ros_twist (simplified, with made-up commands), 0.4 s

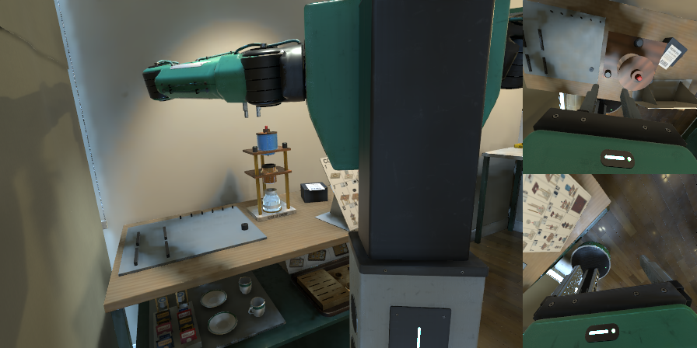R 480 -368 471, 0 0 -100, 0 -100 0, 110. L 543 379 456, 1 0 -100, 51 -86 0, 42. Base. Camera -578 164 461, 96 17 -22, 16 -98 -7

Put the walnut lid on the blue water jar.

right_twist: {linear: {x: -0.001, y: 0.001, z: 0.000}, angular: {x: 0.00, y: 0.00, z: 0.00}}
right_gripper: {position: 0.110}
left_twist: {linear: {x: -0.137, y: 0.120, z: 0.021}, angular: {x: 0.00, y: 0.00, z: 0.00}}
left_gripper: {position: 0.042}
cmd_vel: {linear: {x: 0.000, y: 0.000}, angular: {z: 0.000}}
